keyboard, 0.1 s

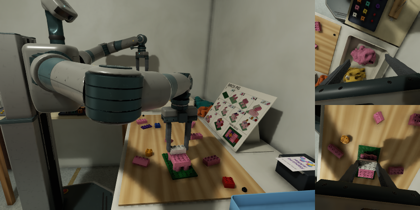R 85 351 604, 0 100 -1, 98 0 21, 62. L -126 138 1429, 0 100 0, -59 0 81, 128. Base. Camera 429, 0 28 96, 100 -2 0

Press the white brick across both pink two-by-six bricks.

R> d1 w1 x12
